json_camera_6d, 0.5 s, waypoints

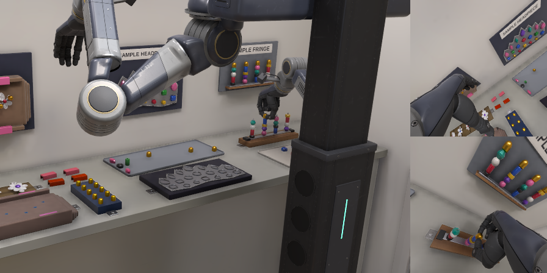R 205 -59 1932, -8 94 34, -41 -34 85, 3, tips 16 33 106, 18 59 108, 7 44 66, -9 40 59, -21 40 53. L -300 -174 1392, -5 95 31, 57 28 -77, 96, tips 15 12 123, 21 -106 124, 4 -106 125, -13 -107 122, -28 -104 102. Base. Camera 1434, 6 -95 -31
{"right": {"position": [0.205, -0.059, 1.932], "rotation": [-0.909, 0.070, -0.410, -0.408, -0.344, 0.846], "gripper": 0.003, "thumb": [0.016, 0.033, 0.106], "index": [0.018, 0.059, 0.108], "middle": [0.007, 0.044, 0.066], "ring": [-0.009, 0.040, 0.059], "little": [-0.021, 0.040, 0.053]}, "left": {"position": [-0.300, -0.174, 1.392], "rotation": [0.823, -0.135, 0.552, 0.566, 0.283, -0.774], "gripper": 0.096, "thumb": [0.015, 0.012, 0.123], "index": [0.021, -0.106, 0.124], "middle": [0.004, -0.106, 0.125], "ring": [-0.013, -0.107, 0.122], "little": [-0.028, -0.104, 0.102]}, "base": [0.000, 0.000, 0.000]}

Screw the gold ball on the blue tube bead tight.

{"right": {"position": [0.206, -0.057, 1.930], "rotation": [-0.893, -0.185, 0.410, 0.448, -0.298, 0.843], "gripper": 0.000, "thumb": [0.018, 0.038, 0.104], "index": [0.019, 0.053, 0.104], "middle": [0.007, 0.045, 0.063], "ring": [-0.010, 0.041, 0.057], "little": [-0.021, 0.041, 0.051]}, "left": {"position": [-0.300, -0.174, 1.392], "rotation": [0.823, -0.134, 0.552, 0.566, 0.284, -0.774], "gripper": 0.096, "thumb": [0.015, 0.012, 0.123], "index": [0.021, -0.106, 0.124], "middle": [0.004, -0.106, 0.125], "ring": [-0.013, -0.107, 0.122], "little": [-0.028, -0.104, 0.102]}, "base": [0.000, 0.000, 0.000]}
